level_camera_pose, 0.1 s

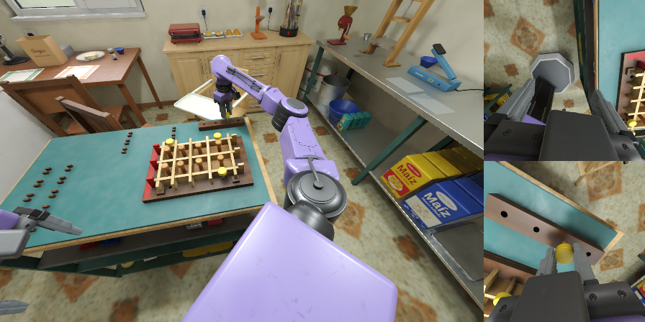R -75 474 671, 0 100 0, 65 0 76, 30. L -321 308 32, 0 100 0, 16 0 99, 94. Base. Head -52 52. Camera 558, 0 78 62, 100 0 0
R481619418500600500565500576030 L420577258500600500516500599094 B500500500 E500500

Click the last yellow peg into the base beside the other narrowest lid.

R481607416500600500565500576000
